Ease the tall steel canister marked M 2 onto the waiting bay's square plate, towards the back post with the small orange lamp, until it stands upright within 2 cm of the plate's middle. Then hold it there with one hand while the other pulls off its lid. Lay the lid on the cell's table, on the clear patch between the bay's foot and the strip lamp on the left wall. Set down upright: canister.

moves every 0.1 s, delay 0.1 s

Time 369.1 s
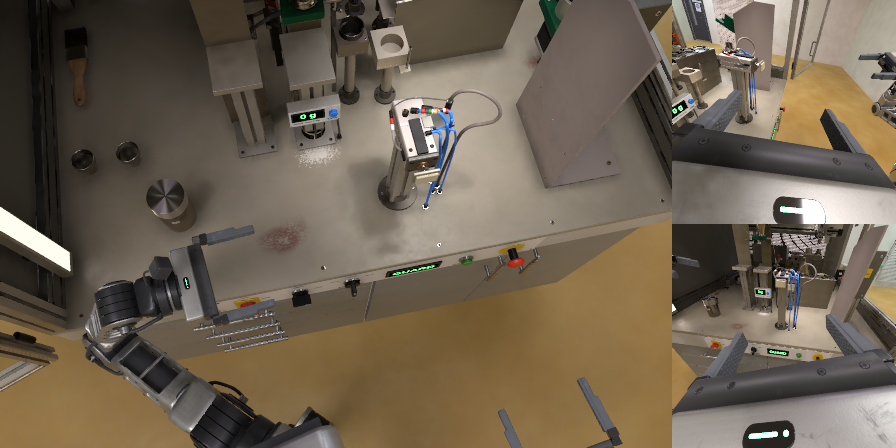C571 R573720260469515594590473535110e616777196 L471719309594512531530509405110e392780288

hold
L496503503499498501500
L491508508498495501500
L483515515496491502500
L475521521494487504500
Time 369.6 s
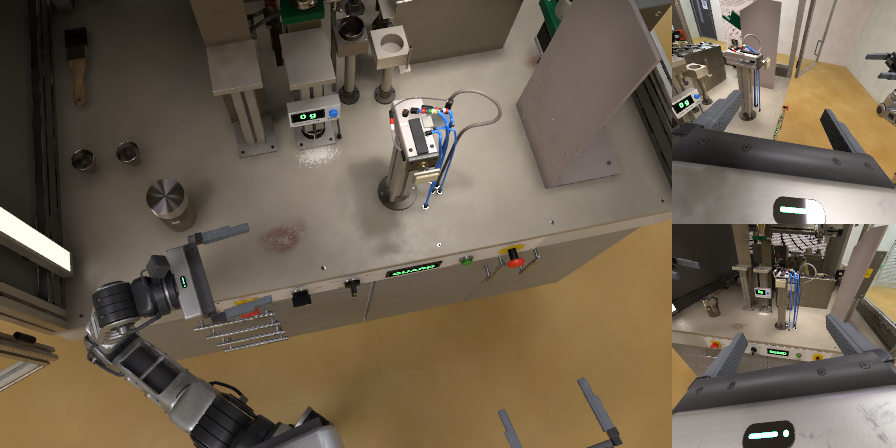C571 R573720260469515594590473535110e616777196 L468722311593514535535507406110e392781288

L470525525493485505500
L468527527492484505500
L467528527492483506500
L466528527492483506500
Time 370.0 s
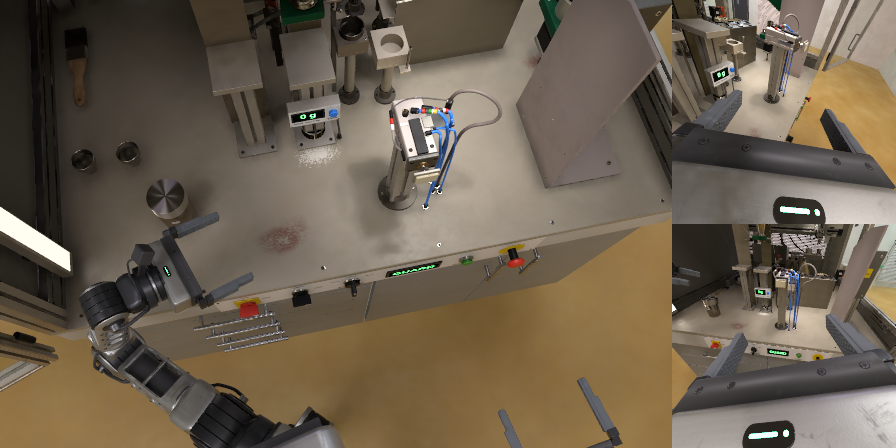C571 R573720260469515594590473535110e616777196 L455733322581524553555501416110e393788285

L466528526492483505500e498510487
L466527526492483505500
L466527526492483506500
L466528526492483506500
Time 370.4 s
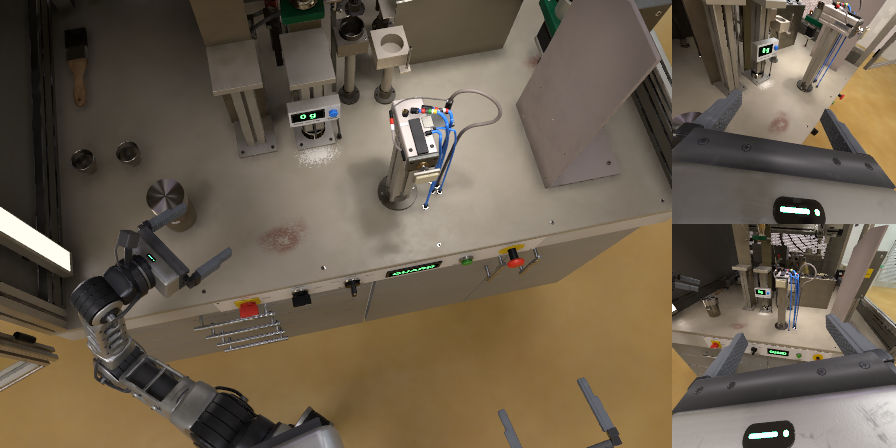C571 R573720260469515594590473535110e616778196 L440745333563538568574497433110e393793280

L466528525492482505500
L466527525493482505500
L466527524492483506500
L466527524492484505500
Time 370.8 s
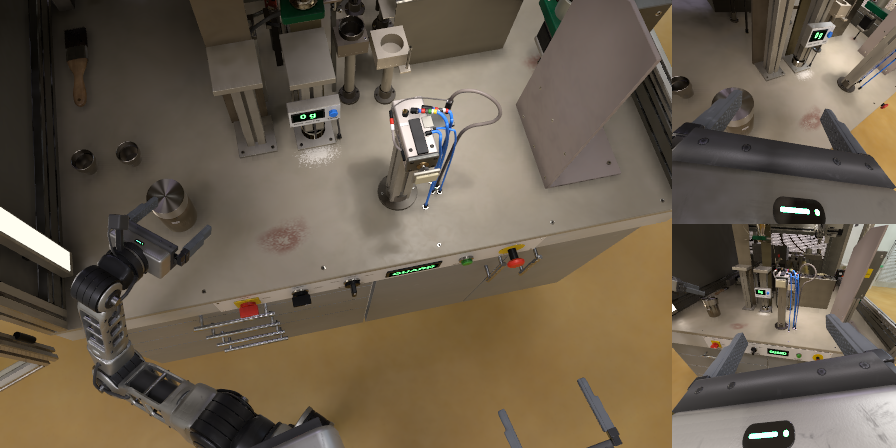C571 R573720260469515594590473535110e616777196 L425757344541550576589497454110e392795275

L469524521493485505500
L474521518494487504500
L481514513496490503500
L488509508498494502500
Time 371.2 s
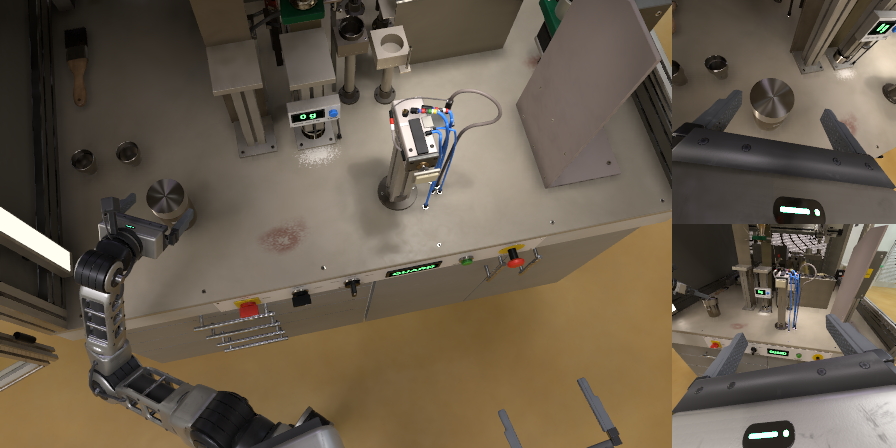C571 R573720260469515594590473535110e616777196 L413767353522560577597499474110e391795273

L494505504499497501500
L497502502500498501500
hold
L500500500500500500500
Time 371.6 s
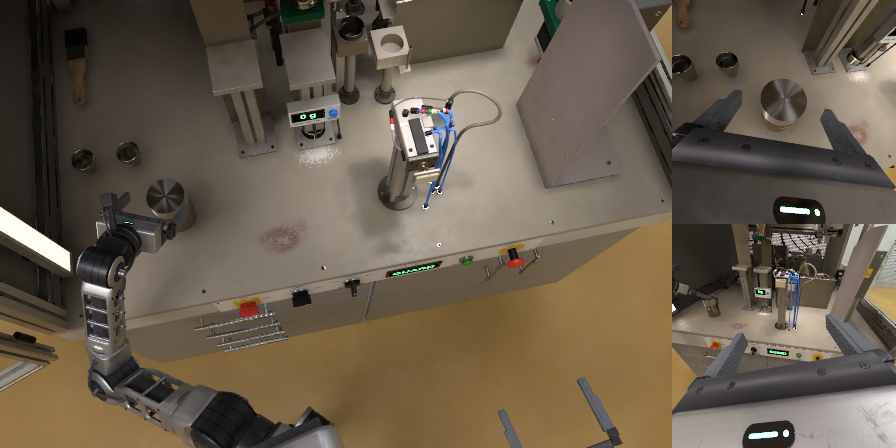C571 R573720260469515594590473535110e616777196 L410769355517561577598500479110e391794273

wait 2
L500501501
L501508503502500499500
L502516506505500499500e505515486
L503527510509500498500e510525478
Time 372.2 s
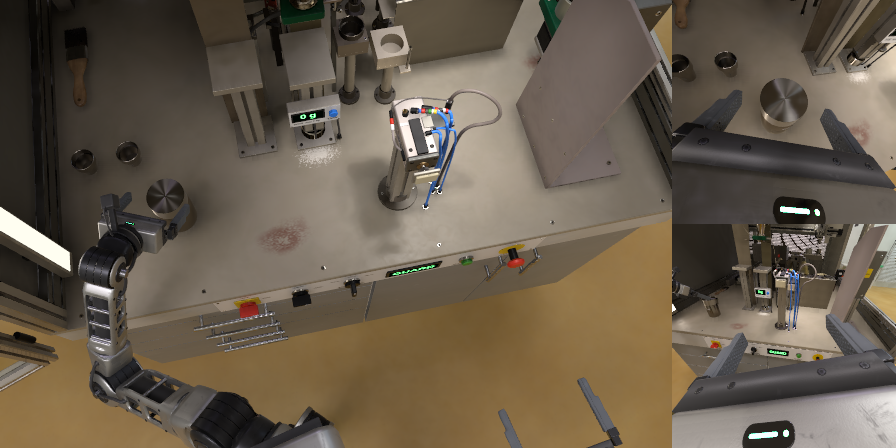C571 R573720260469515594590473535110e616777196 L410771356517560578598500479110e391796272

L504536513511500497500e517533474
L504540514512500497500
L504539513513500498490
L503534511512500498500
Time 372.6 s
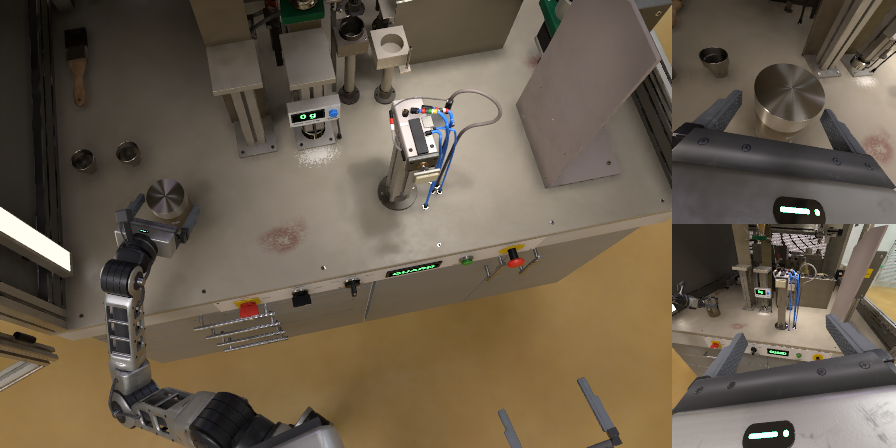C571 R573720260469515594590473535110e616777196 L412786361519545587598500478110e398808262

L502528508509500498500
L502520507505500499500
L502512506502500499460
L501505504501500499460
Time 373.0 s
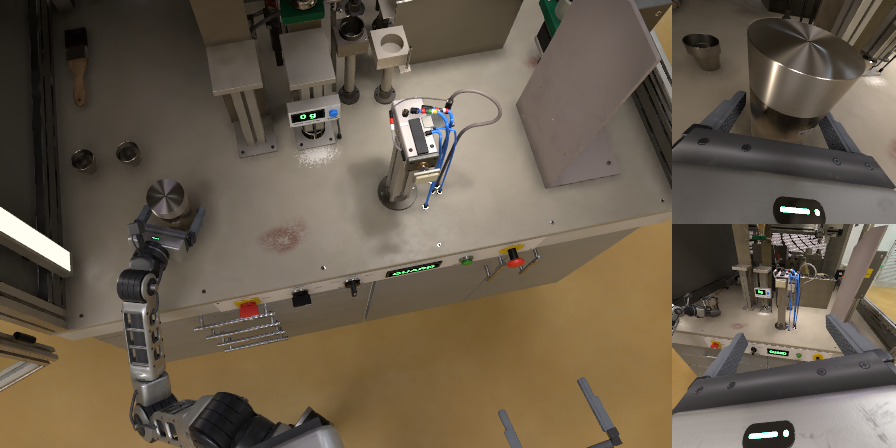C571 R573720260469515594590473535110e616777196 L413797365520535592598500479085e407818255

L500503502500500500460
L500503501500500500490
L500503501500500500490
L500503501499500500490
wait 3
R500497501 L500501501
R500491501e500491500 L500494501e500491501
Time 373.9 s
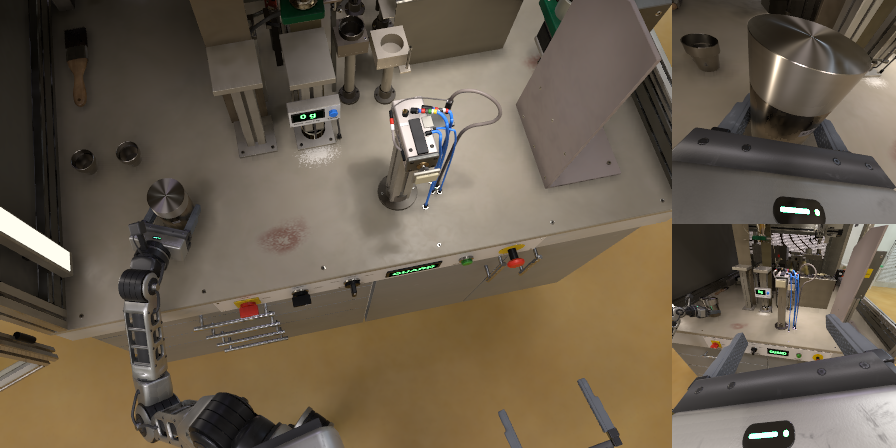C571 R573720260469515594590473535110e616777196 L413797366520534592598500479075e407818255

R500484500e500484499 L500485501e500482501
R500481499e499481499 L500478500e500478500
R500484499e500484500 L500480499e500482500
R500491500 L500488499e500490500
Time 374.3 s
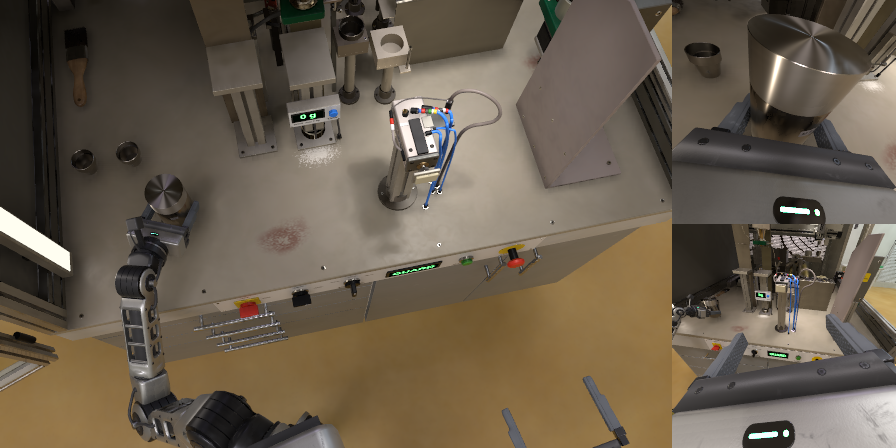C571 R573714260469515594590473535110e616771196 L413793366520535592598500479075e407812255

hold
hold
hold
hold
R491499501498500501490 L500490498
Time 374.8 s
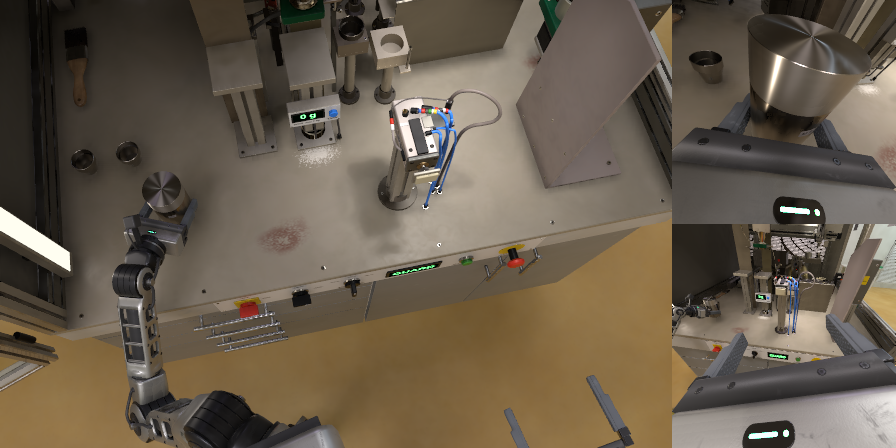C571 R573711260469515594590473535110e616769196 L413790366520535592598500479075e407810255

R480499502495501502500 L501480496501501500500
R467500505493501503500 L504470493501503500500
R457501508491501505500 L509464490500505500500
R451502511491502505500e497459535 L516466487500508500500
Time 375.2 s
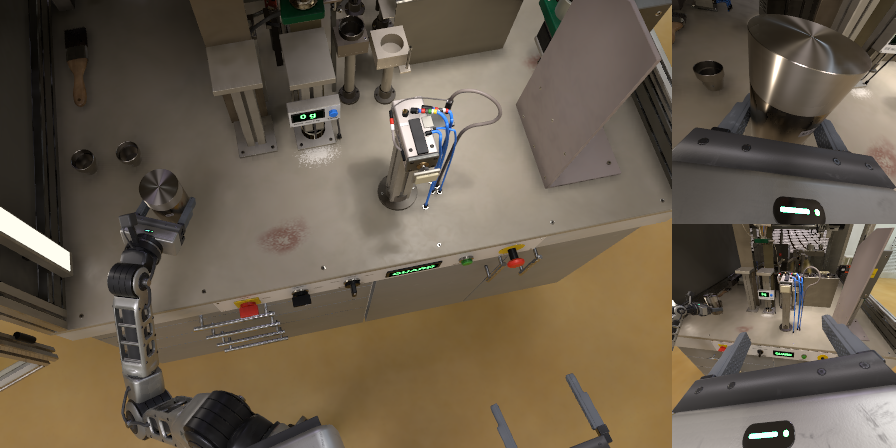C571 R565711262469521593591478535100e617762199 L414783364522534591597500477075e405808256

R450503513491502505500e490458542 L522470486500512500500e492495505
R450504516492502505500 L530474484500515500500e492490508
R451505519494502504500 L537476483500516500500e492490509
R452507522495501504500 L542479481500517500500e493492510
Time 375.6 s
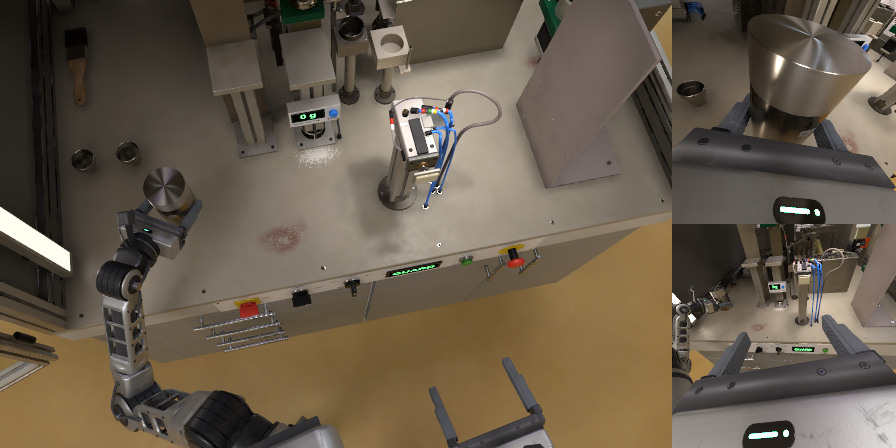C571 R543713268470531590593489534100e614744215 L423770358536534587592500461075e400803261

R453507525496501504500 L545478479501518499500e495492512
R455508527497500503500 L547480478501518499500
R456509528498499503500 L547483478500518500500
R458510531499497503500 L548486478500517500500
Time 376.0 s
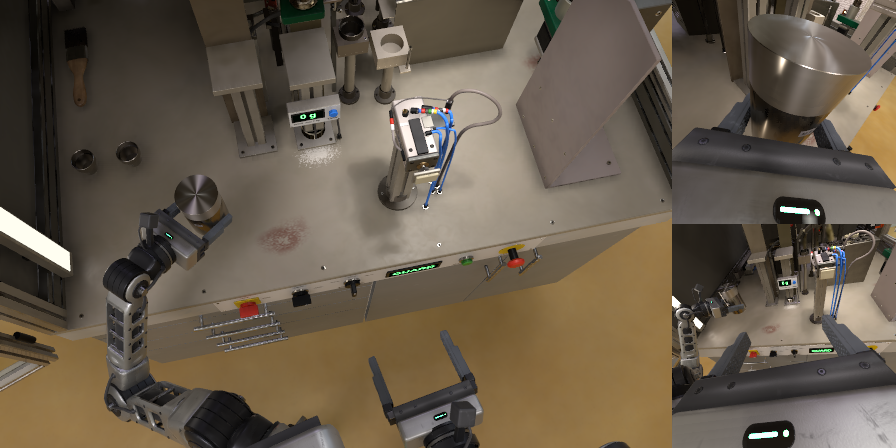C571 R523716278470535589594496533100e602733233 L442761349558534574579500439075e398799265

R459511533500496502500 L549488479500517500500
R461512535500495502500 L548491479501517499500
R462512537501493501500 L545494480501516499500
R464512537501491501500 L539497483500514499500
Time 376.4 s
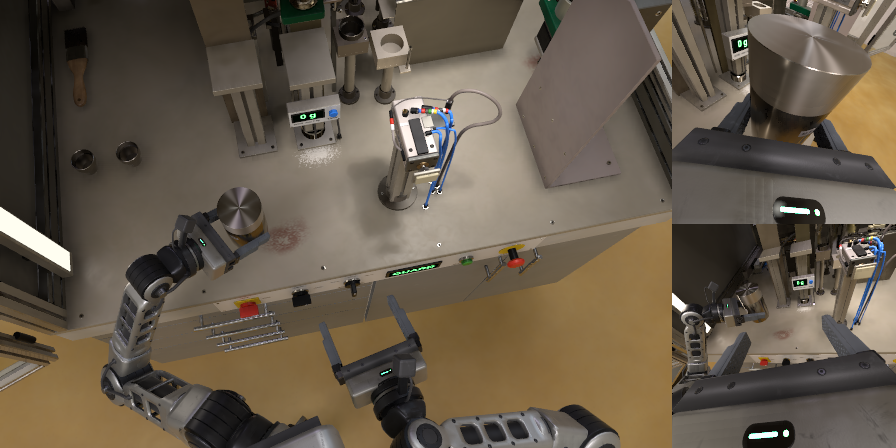C571 R505721293465535587593499538100e589733245 L463756340574534557561501421075e397794272

R467512536501490501500 L531498487500512499500
R473510532501490501500 L521498491500508499500
R479508527500490501500 L513498495500505500500
R486505519500493501500 L506499497
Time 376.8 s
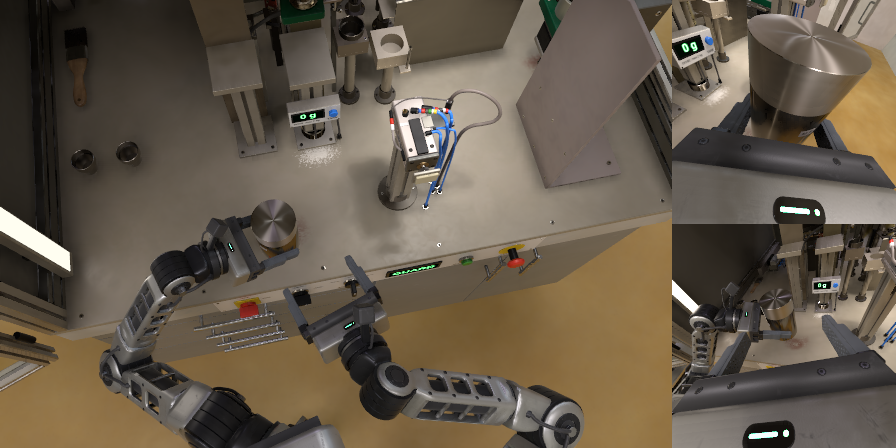C571 R490726308454535582587499550100e580738252 L477756334583534543546500411075e396791277

R492503511501495501500 L502499499
R496501505
R499501503500499500500
hold
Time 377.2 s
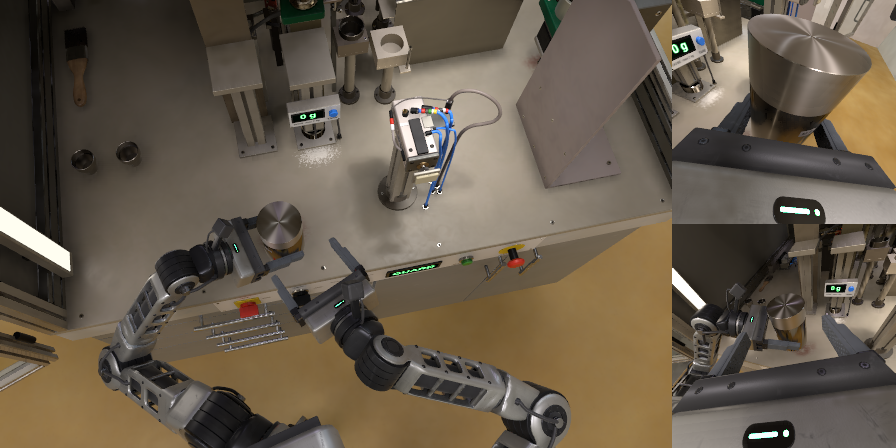C571 R486728313447534578583500556100e577741254 L479756333584535542544500410075e396790278

hold
R500499499
hold
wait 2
R496503506
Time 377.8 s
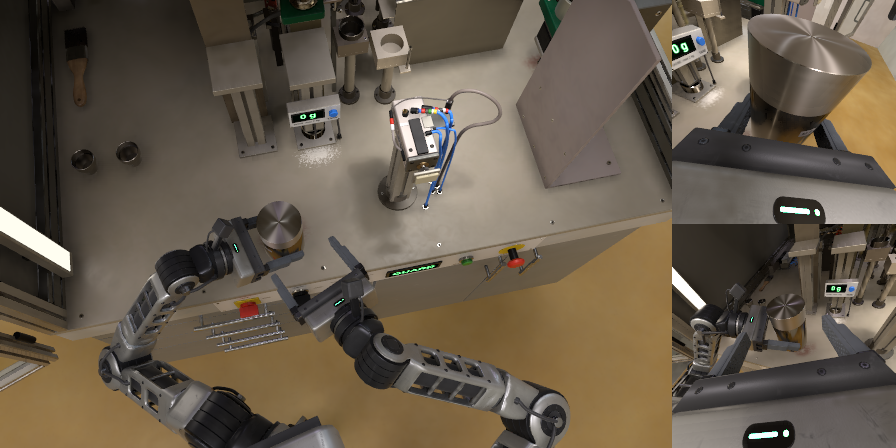C571 R486728314447534578583500556100e577741254 L479756333584534542544500410075e396790278

R492506513
R487511521
R483513527
R480514530
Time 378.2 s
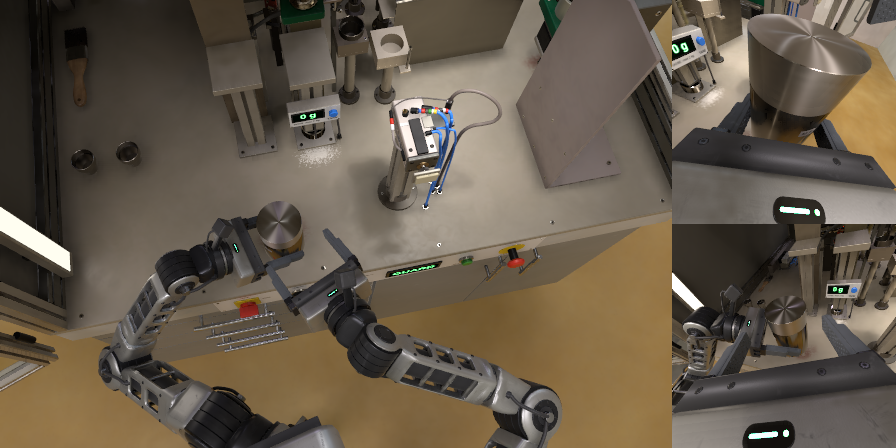C571 R482730319447534577582500557100e573743256 L479756333584534542544500410075e396790278

R480514530
R482512526
R486509520
R490506514
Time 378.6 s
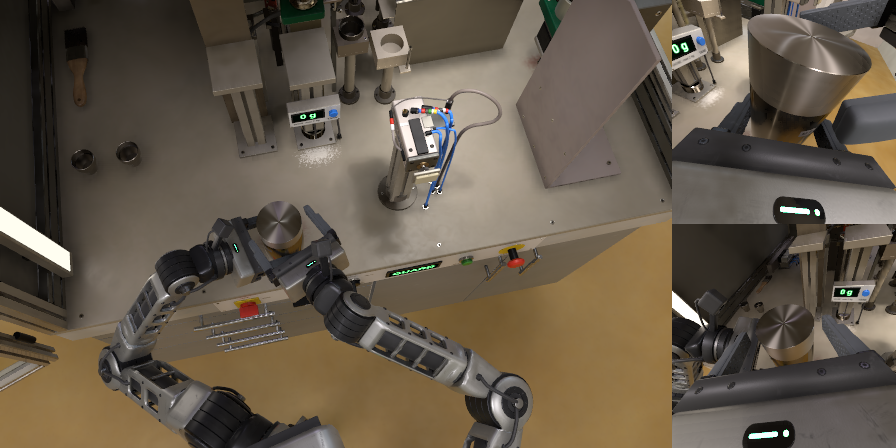C571 R474736332447534577582500557100e563745260 L479756334584534542544500410075e396790278

R494504509
R498502504
hold
hold
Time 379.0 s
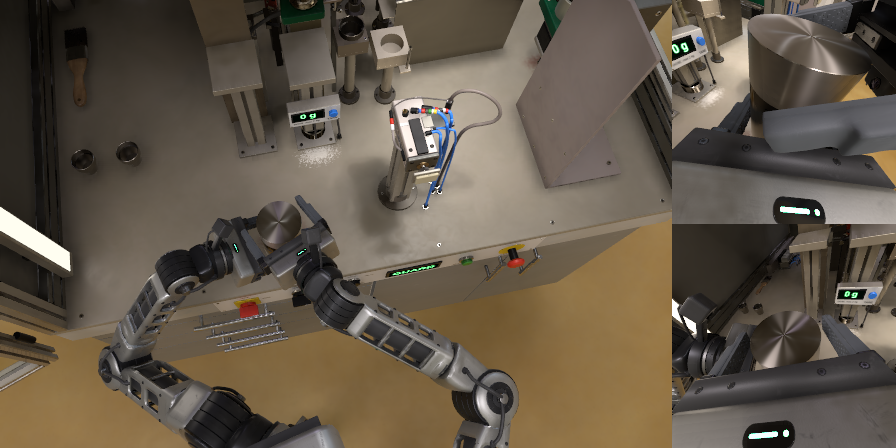C571 R471738336447534578582500557100e559745261 L479756334584534542544500410075e396790278

R500499500500500500460
R500500500500500500460
R500500499500500500460
R499500499500500500490
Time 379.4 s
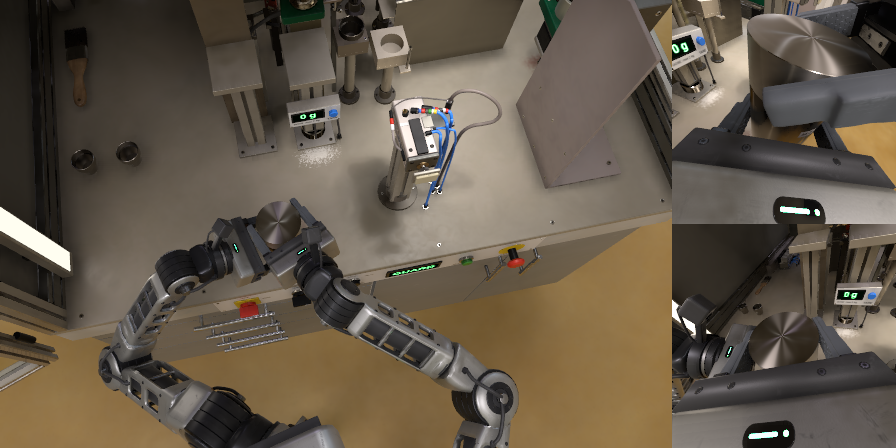C571 R471738337447534578583500556077e559745261 L479756333584534542544500410075e396790278

R499498499500500500490
R499495499500499500490
R500493499
R500492499500500501500
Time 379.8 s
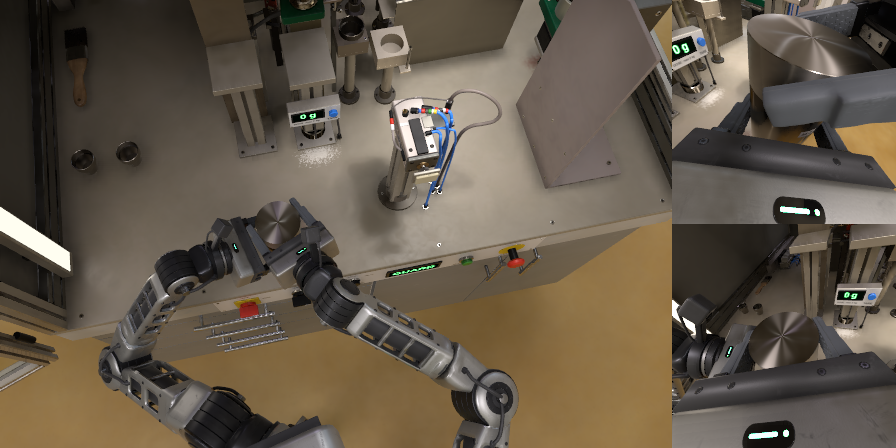C571 R471737336447534577582499557077e559745261 L479756333584534542544500410075e396790278

hold
R500502500
R500505500
R500504499
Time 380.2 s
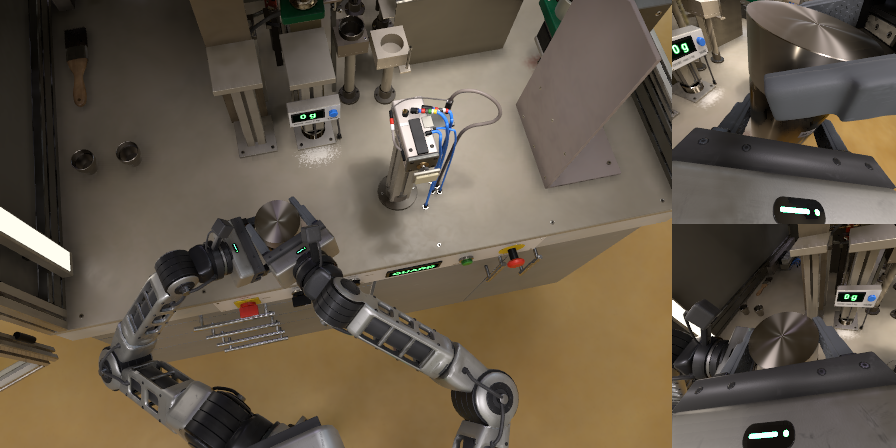C571 R471737336447534578582500557077e558744261 L479756333584534542544500410075e396790278

R500502499500500500523
R500500499
R501500499
hold
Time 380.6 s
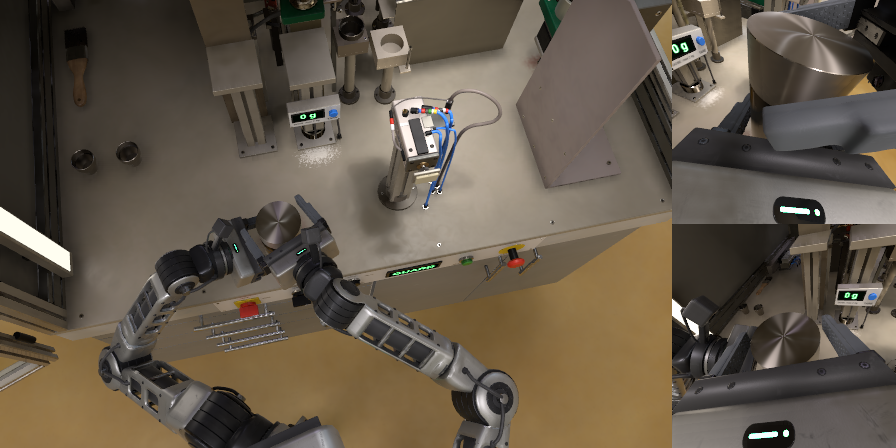C571 R471738336447534578582500557100e559745261 L479756333584534542544500410075e396790278

hold
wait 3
R505497493
R511493484 L499498501
R518488474 L499495504500497499500
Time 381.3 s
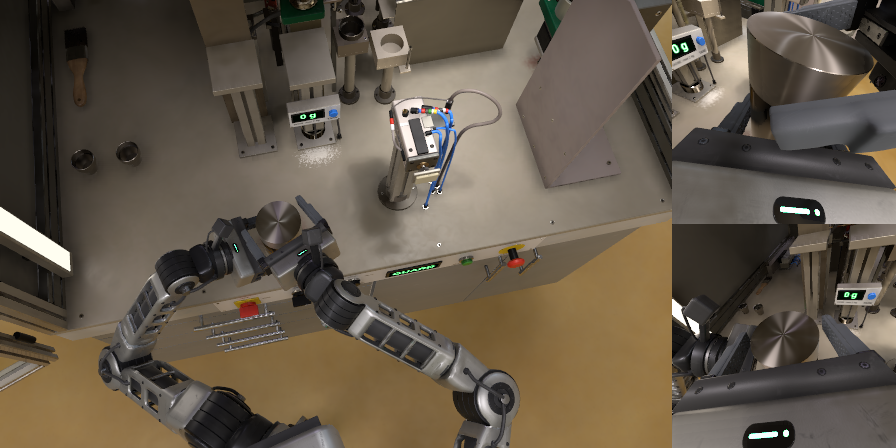C571 R472737335447534578582500557100e560745261 L479756334584534542544500410075e396790278

R522485467 L497491508500492500500
R525484464 L494486514501488500500
R525484463 L492482520501484500500
R522485467e525492488 L491480523500482500500
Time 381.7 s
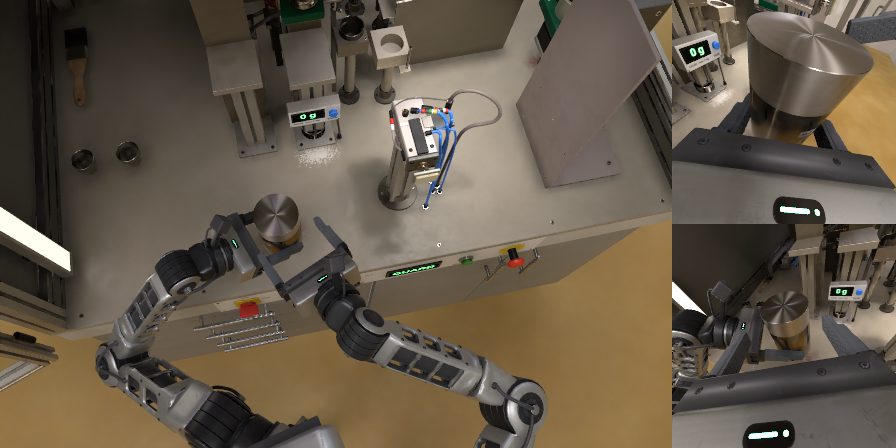C571 R481731322447534578582500557100e571744257 L477753337579534550553500415075e395787280

R518488474e521492489 L491478523500481500500
R512492482 L490478523501481499500
R508495488 L490479523501481499500
R504498494 L489479522500481500500
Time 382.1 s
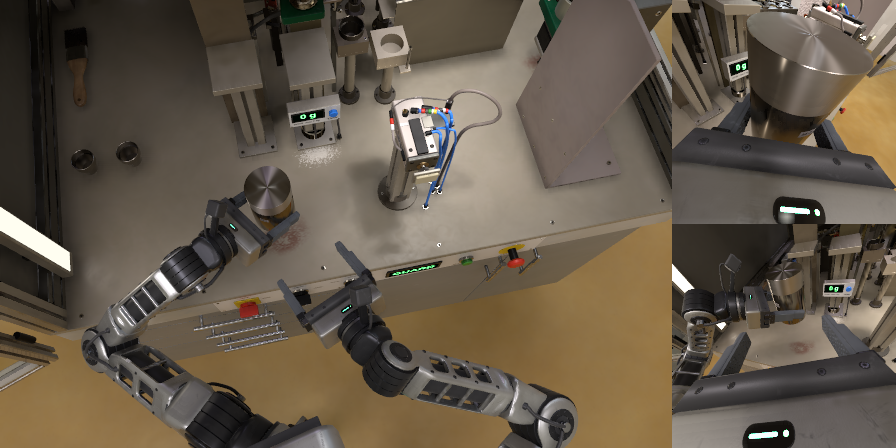C571 R489726310447534578582500557100e580741253 L473744348563534570575500433075e392776286

L489478522500481500500
L489479522500481500500
L489479522501481500500
L489479522501481500500
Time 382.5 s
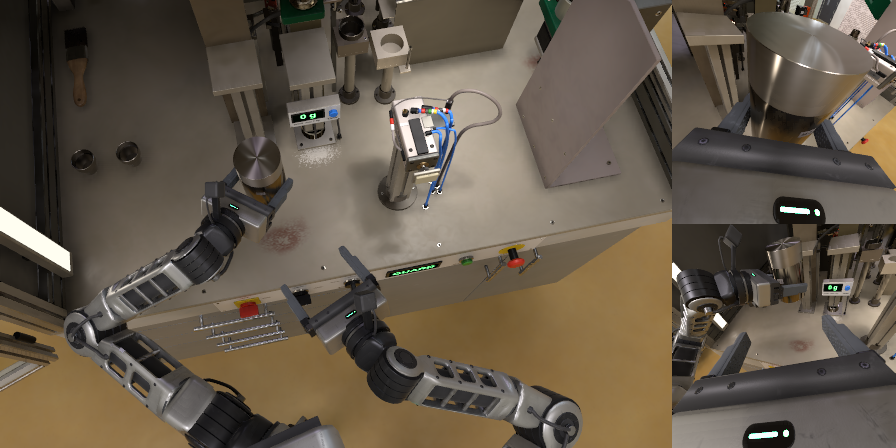C571 R490726309447534578582500557100e581741252 L469735358540534585590500457075e391759292

L489480523500481500500
L489481524500481500500
L488482526500481500500e514459507
L488484528501482500500e518463508
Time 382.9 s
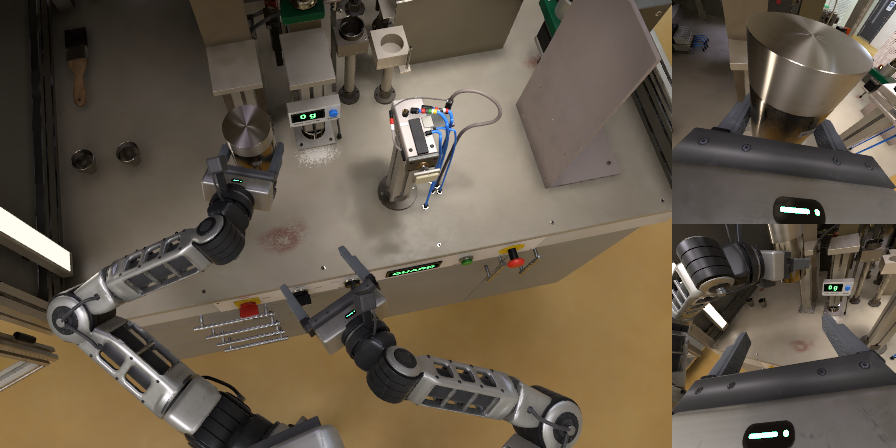C571 R490726309447534578582500557100e581741252 L464727368514534593599500485075e394738295

L488486528501483500500
L489488526500485500500
L491491522500487500500
L494494516500491500500
